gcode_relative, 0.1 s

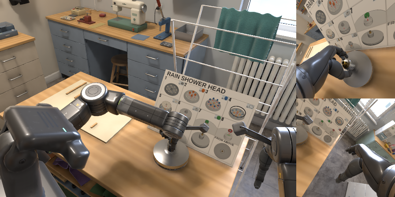R 557 -276 254, 0 0 -100, 97 24 0, 96, tips 15 -12 123, 21 106 124, 4 106 125, -13 107 122, -28 104 102. L 572 47 81, 0 0 -100, -70 -72 0, 46, tips 15 -16 124, 24 -77 126, 6 -77 125, -10 -41 66, -22 -39 60. Base. Camera 61 -323 748, 57 58 -58, 73 -68 3

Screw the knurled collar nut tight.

T1 G91 G1 X0.1 Y-0.5 Z-0.2
T2 G91 G1 X-0.1 Y-0.4 Z0.4 A0.0 B0.0 C-0.4 S35.4
T2 M100 (index) 0.0 1.0 0.0
